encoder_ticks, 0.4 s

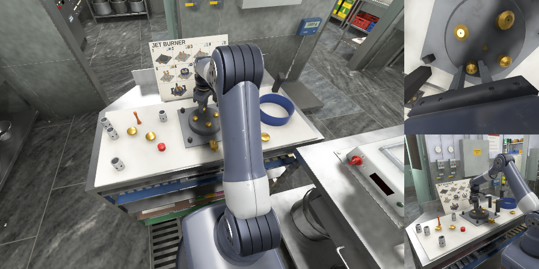R joints 2 47 65 1 67 130, 607 -18 72, 0 1 -100, -74 67 0, 33. Torso joints 479. Base. Head -14 52. Camera 15 135 647, 60 -15 -79, -24 -97 0
2072,2585,2793,2054,2810,3522,33,479,0,0,2048,1889,2640

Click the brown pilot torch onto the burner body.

2040,2550,2744,2053,2895,3532,33,479,0,0,2048,1889,2640
